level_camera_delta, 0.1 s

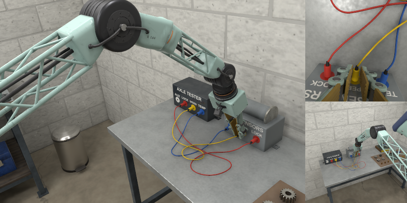R 293 720 982, 29 93 21, -59 0 81, 19. Base. Camera 786, -5 47 88, 99 11 0

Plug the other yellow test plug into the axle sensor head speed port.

R499499499500500500510
